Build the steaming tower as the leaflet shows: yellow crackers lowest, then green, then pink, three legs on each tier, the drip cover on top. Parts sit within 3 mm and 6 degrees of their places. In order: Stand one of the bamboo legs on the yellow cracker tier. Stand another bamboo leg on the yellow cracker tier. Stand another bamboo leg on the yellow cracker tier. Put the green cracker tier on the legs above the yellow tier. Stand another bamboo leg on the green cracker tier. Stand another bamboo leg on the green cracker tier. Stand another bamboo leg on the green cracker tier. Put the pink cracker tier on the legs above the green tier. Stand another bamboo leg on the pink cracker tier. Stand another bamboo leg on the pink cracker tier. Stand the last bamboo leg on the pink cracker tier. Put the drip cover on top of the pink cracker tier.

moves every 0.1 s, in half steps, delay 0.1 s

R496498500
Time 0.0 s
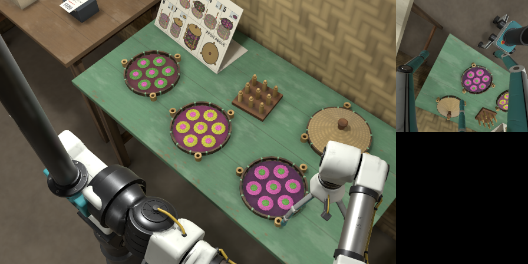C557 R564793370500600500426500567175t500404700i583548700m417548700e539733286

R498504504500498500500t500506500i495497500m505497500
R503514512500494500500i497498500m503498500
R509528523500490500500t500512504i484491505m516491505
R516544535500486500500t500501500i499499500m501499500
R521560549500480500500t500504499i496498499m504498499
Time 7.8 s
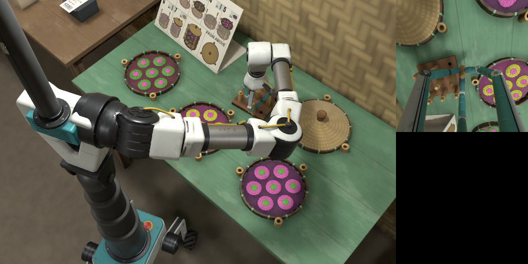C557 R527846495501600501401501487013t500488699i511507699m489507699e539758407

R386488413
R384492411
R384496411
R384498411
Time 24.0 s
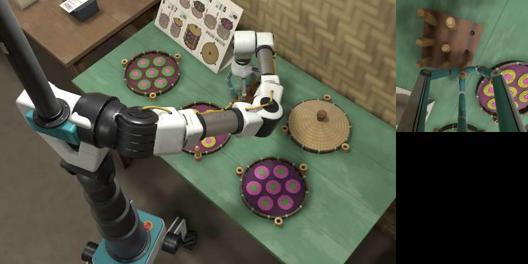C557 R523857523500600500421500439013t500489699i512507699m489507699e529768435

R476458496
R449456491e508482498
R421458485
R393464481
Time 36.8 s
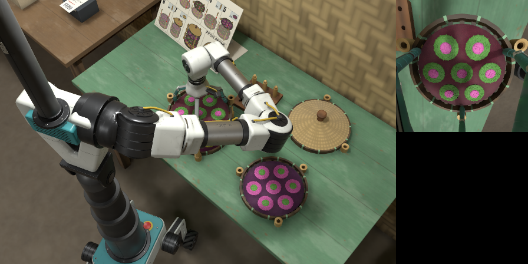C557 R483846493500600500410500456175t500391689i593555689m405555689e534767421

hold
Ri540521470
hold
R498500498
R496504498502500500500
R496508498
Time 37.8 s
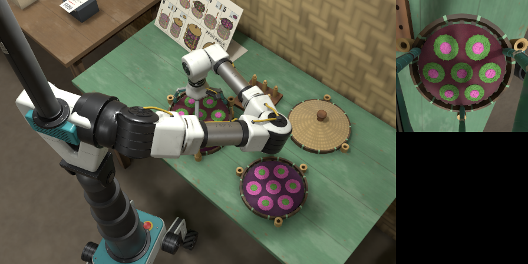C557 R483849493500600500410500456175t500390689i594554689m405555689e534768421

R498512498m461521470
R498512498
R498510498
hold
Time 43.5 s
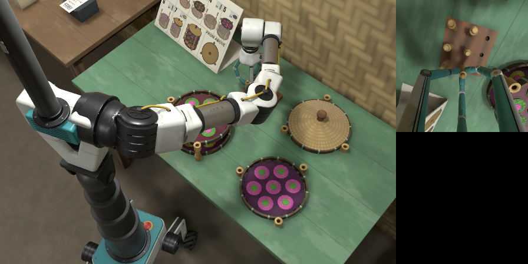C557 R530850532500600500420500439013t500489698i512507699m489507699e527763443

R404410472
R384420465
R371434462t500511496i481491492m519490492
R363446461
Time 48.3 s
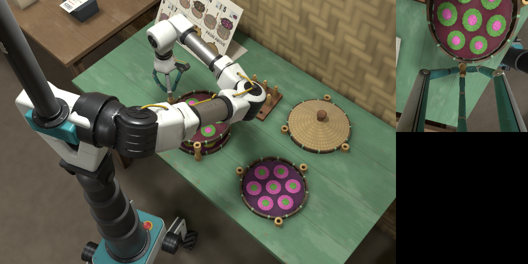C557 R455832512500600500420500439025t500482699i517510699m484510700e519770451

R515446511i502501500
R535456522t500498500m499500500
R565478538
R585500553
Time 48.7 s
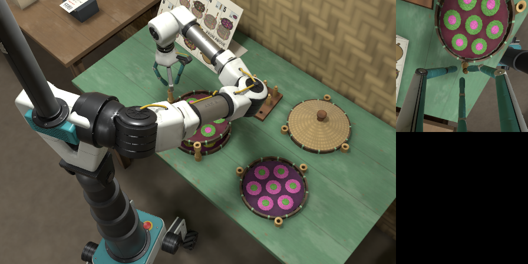C557 R462826516500600500420500439029t500479699i518511699m482510700e521766451

R602520564
R610534567
R613544569
R612548567
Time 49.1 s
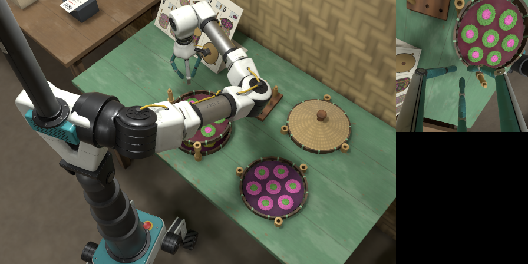C557 R477831525499600499420499439029t500479699i518511699m482510700e523764449

R610552567502498498500
R608554565
R600552560
R588548555
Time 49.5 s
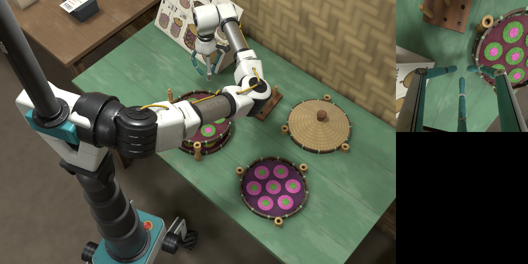C557 R495840536499600499421499439029t500479699i518511699m482510700e522764451

R569536542
R548526529
R527514516
hold
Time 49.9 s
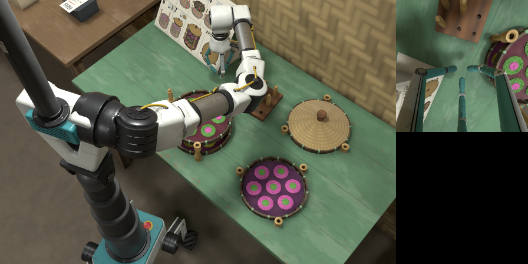C557 R505845542500600500421499439029t500479699i518511699m482510700e519765454

hold
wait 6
R496496498
hold
hold
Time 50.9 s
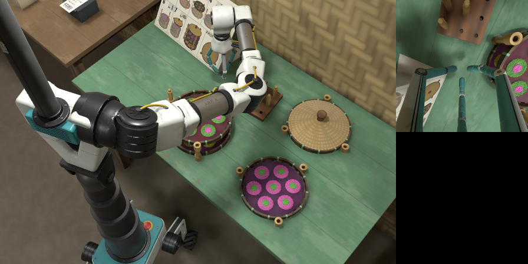C557 R505846542500600500421500439029t500479699i518511699m482510700e519765454

hold
hold
B500492500
B499479500
B498463500
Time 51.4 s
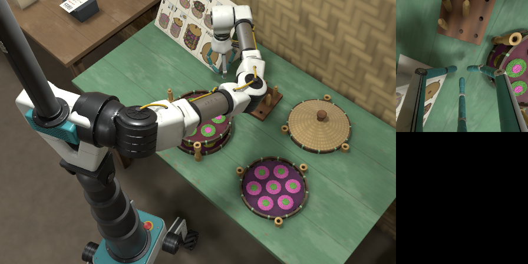C557 R508845541501600500421501439029t500479699i518511699m482510700e523765452

B497451500
B497443500
B497442500
B498447500
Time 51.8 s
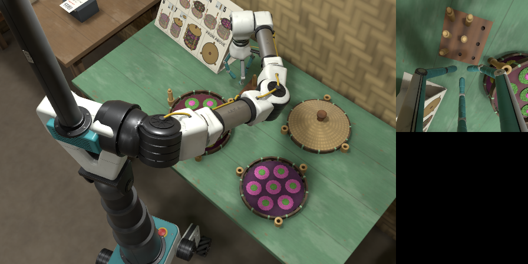C557 R529846531500600500421500439029t500479699i518511699m482510700e543765442

B498457500
B498470500
B499485500
hold
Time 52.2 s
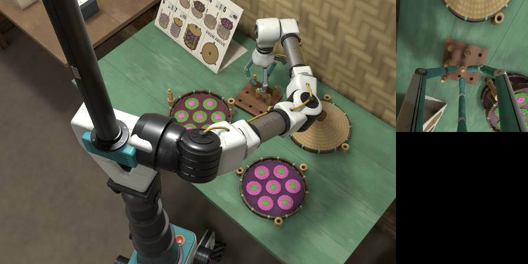C557 R542846525500600501421500439029t500479699i518511699m482510700e555765438

hold
hold
hold
hold
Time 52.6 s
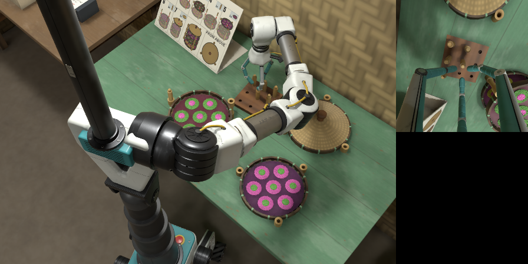C557 R539845526501600500421501439029t500479699i518511699m482510700e554765438

hold
hold
hold
hold
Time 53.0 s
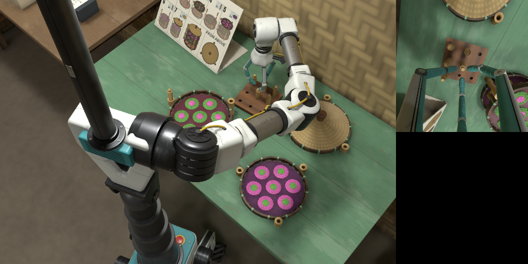C557 R541846525500600500421500439029t500479699i518511699m482510700e555765437

hold
R496510498
R496524496
R496544496500502500500
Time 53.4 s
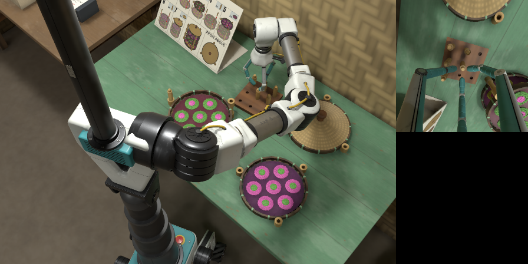C557 R541848525500600500421500439029t500479699i518511699m482510700e555765437

R496554498t500502500i498498500m503498500
R496552498t500504500i496497500m504497500
R496542498m505497500
R498524498t500504500i496498500m505497500
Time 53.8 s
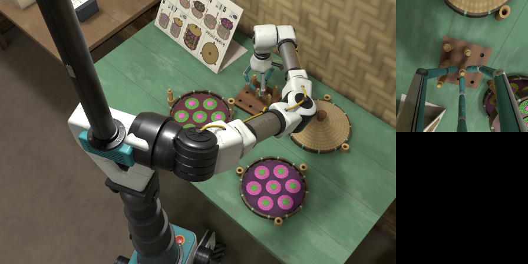C557 R540856525500600500420500439020t500483699i514508699m487507700e553769437

Rt500504500i496498500m505498500
Rt500504500i496498500m505498500
Rt500499500i500499500m501499500
Rt500504498i493496497m507495497
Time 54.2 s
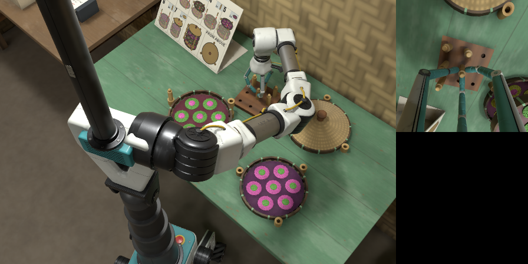C557 R541857525500600500420500439016t500485699i513508700m489507700e552769437

Rt500509497i487492495m514492494
Rt500514495i482490492m518490492
Ri483491493m517491493
hold
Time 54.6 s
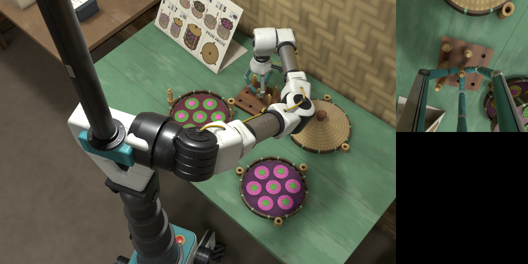C557 R541857525500600500420500439013t500486698i511507699m490505699e552769437

Rt500512496i484490493
R500496498m516490493
hold
hold
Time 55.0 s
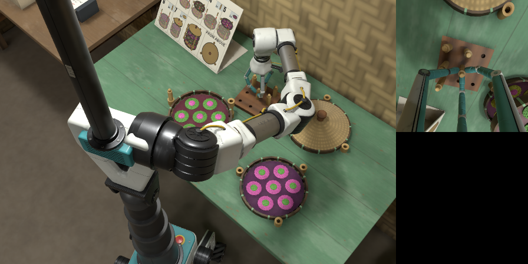C557 R541857525500600500420500439013t500486698i511507699m490505699e553769437

hold
R500486498
R498474498
R496458498
R492444495
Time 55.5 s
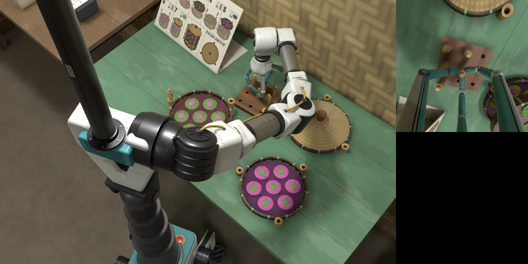C557 R541855525500600500420500439013t500486698i511507699m490505699e553768437

R479424487
R463408478
R442404464
R425406453
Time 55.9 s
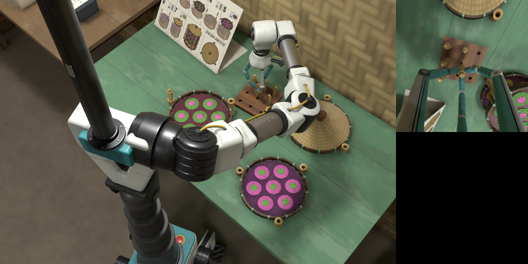C557 R537842522500600501420501439013t500486698i511507699m490505699e557764435

R410420442
R402432436
R404452438
R414468443
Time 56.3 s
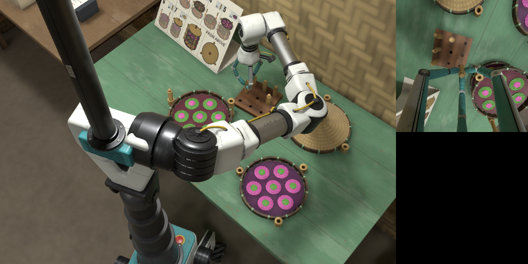C557 R524831514500600501420501439013t500486698i511507699m490505699e560762432

R435490458
R454506471
R475510486
R488508493
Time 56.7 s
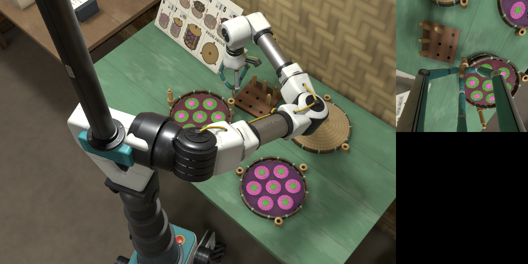C557 R514830508500600500420501439013t500486698i511507699m490505699e560763432

hold
hold
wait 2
R494500498
R492504499
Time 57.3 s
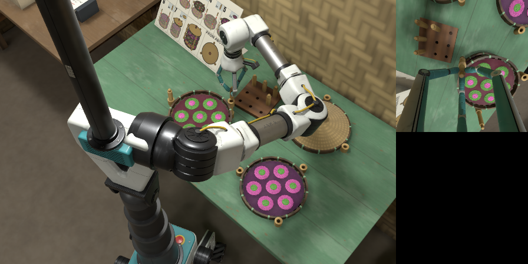C557 R513831507500600500420500439013t500486698i511507699m490505699e559764431

R492510499
R494512498
R496512498
R498512498
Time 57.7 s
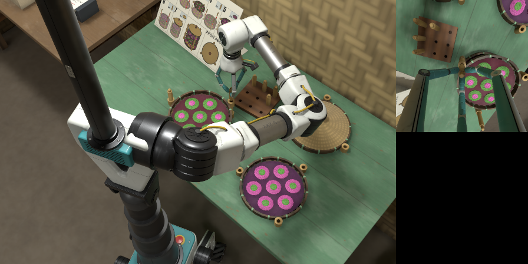C557 R513832507500600500420500439013t500486698i511507699m490505699e559765432

R498514498t500511497i484489493m517491493
R498514498
R498514498
R496512498
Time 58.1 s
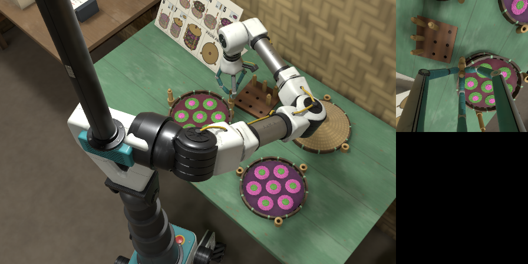C557 R513835507500600500420500439013t500486699i512506699m491505699e559766431

R496508498
hold
hold
hold
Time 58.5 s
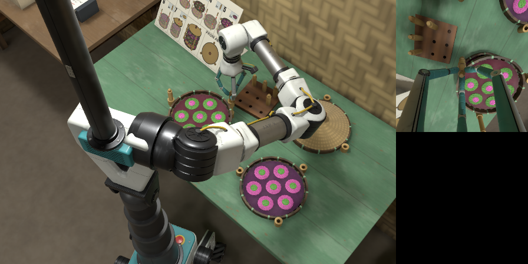C557 R512836507500600500420500439013t500486699i512506699m491505699e559766431

hold
hold
R498500500
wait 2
R498498498t500509497i487492495m512493495
R498496498t500503499i496497498m504498498
R498494498t500499500i501500500m499500500
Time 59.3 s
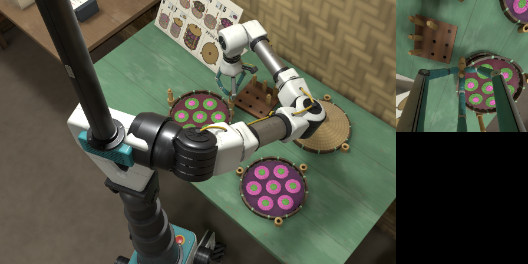C557 R513836507500600500420500439014t500485699i512506699m490506699e559766431

R498492500t500499500i501501500m499501500
R498488500t500498500i501501500m499501500
R498480498t500498500i502501500m498501500
R498464498t500495500i504502500m495503500
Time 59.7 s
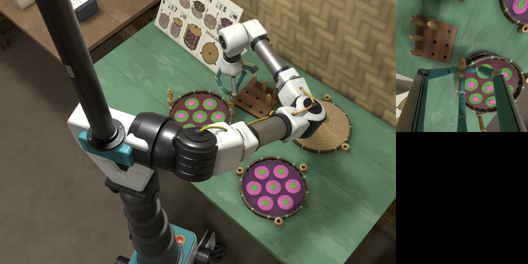C557 R513834507500600500420500439019t500483699i514508699m488507699e559766431

R500450500i504502500m494504500
R512440503t500498500i503502500m495503500
R533444508
R563462516
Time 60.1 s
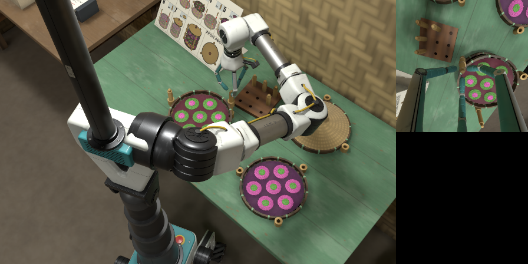C557 R516826508500600500420500439029t500480699i518510699m482511699e560762432

R590486522t500500501
R610512529
R618534533
R618554533
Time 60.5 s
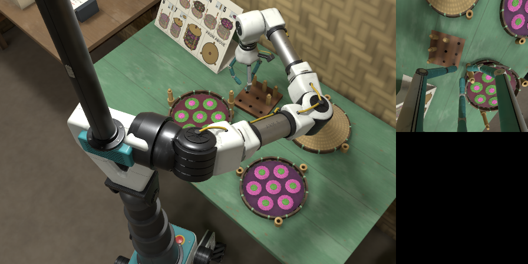C557 R531827512500600500420500439029t500479700i518510699m482511699e562760429

R610566529
R596574524
R575574517
R549566511
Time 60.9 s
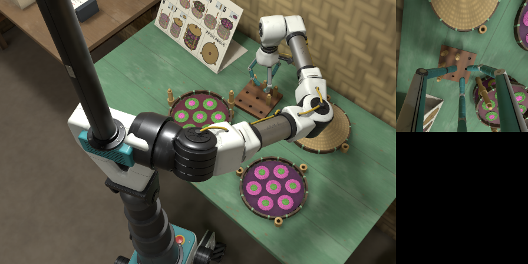C557 R548840517499600500420499439029t500479700i518510699m482511699e562762429

R526552506
R510532503
hold
hold
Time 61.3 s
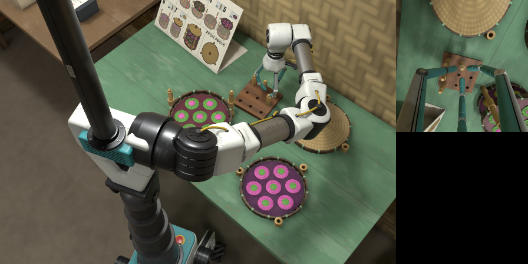C557 R551846517500600500420500439029t500479700i518510699m482511699e561764429

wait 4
R496496498
hold
hold
R496508498
R496522498
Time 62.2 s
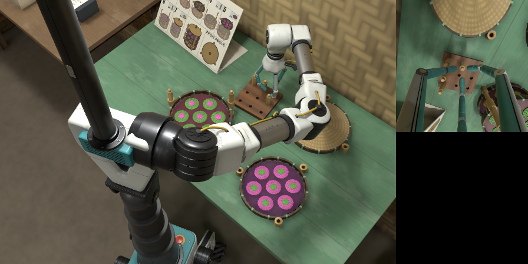C557 R551846517500600500420500439029t500479700i518510699m482511699e561764429

R496542498
R496552498t500504500i498499500m502498500
R498550498t500506500i496498500m504497500
R498540498t500506500
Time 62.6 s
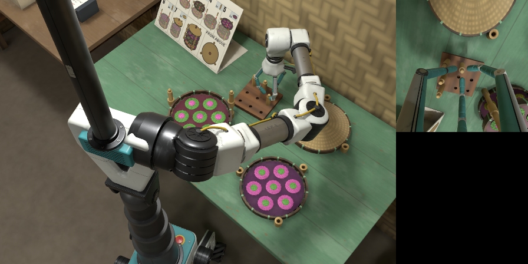C557 R551852517500600500420500439026t500482700i517510699m483510699e559767429

R498524498t500506500i496498500m504498500
Rt500506500i496498500m504498500
Rt500506500i496498500m504498500
Rt500503499i497499499m503498499
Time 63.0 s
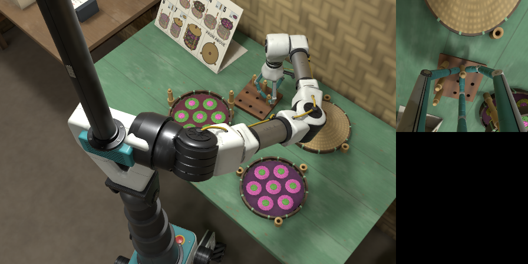C557 R551857517500600500420500439015t500489700i513508700m487508700e559768429

Rt500507496i491495496m510494496
Rt500512494i485491493m516490493
Rt500514494i483490492m518490492
Ri484490493
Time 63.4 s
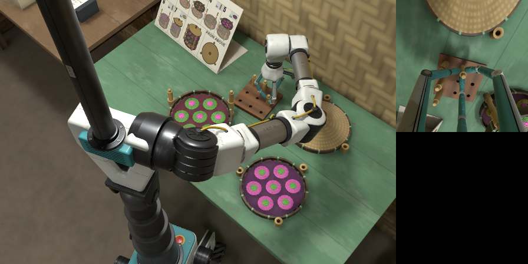C557 R551857517500600500420500439013t500490698i512507699m488507699e559769429

R498490500t500512496
R498480500
R494462498
R490444493
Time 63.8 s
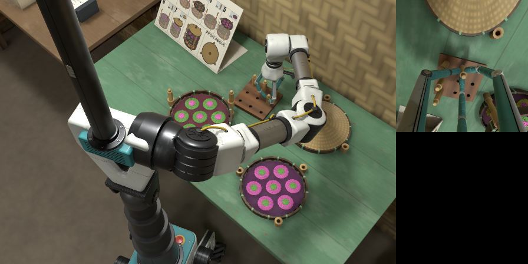C557 R551856517500600500420500439012t500490699i512507699m488507699e559768429

R475426482
R456414463
R432412442498500500500
R413418427
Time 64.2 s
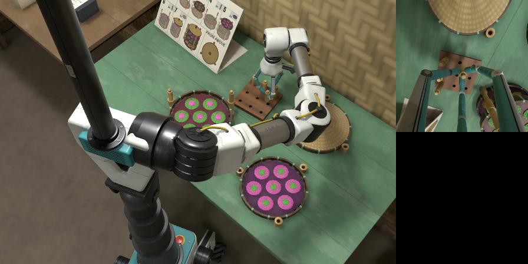C557 R545843513500600501420501439012t500490699i512507699m488507699e563764425

R401432416
R392444411
R388454407
R386462405
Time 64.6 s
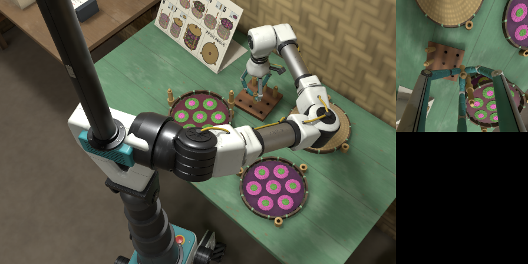C557 R531834501501600501420501439012t500490699i512507699m488507699e567762419

R386468405
R384474403
R384478403
R384482403i483491493m518491492
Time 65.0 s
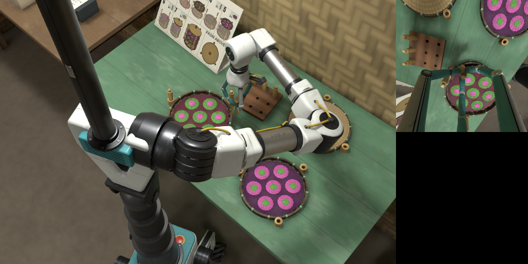C557 R511829485501600501420501440012t500490699i512507699m488507699e567764417

R384488403
R382492403
R388498405
R394500414e476526528
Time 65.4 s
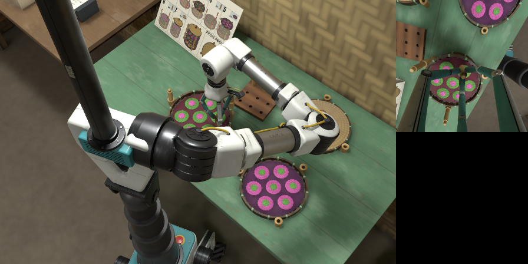C557 R492827469500600500420501439012t500490699i512507699m488507699e564768420

R415508429e482510529
R437514448e489498523
R462516468
hold
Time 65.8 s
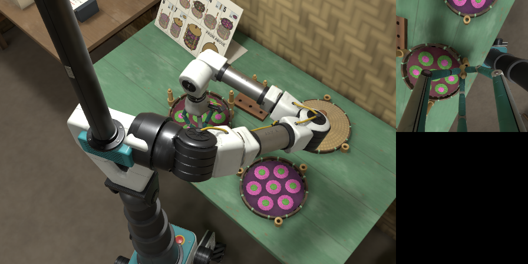C557 R482829460501600500420501439012t500490699i512507699m488507699e561769425

R492504493
hold
hold
hold
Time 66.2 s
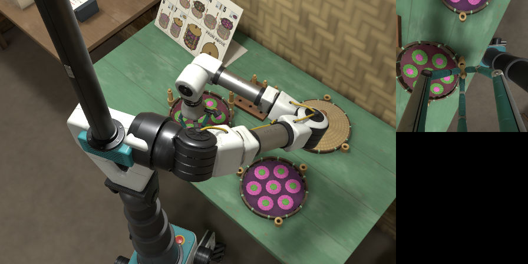C557 R480830459500600500420500439012t500490699i512507699m488507699e561770425

hold
R498502500
R496506500
R496510500
R496510500
R498510500
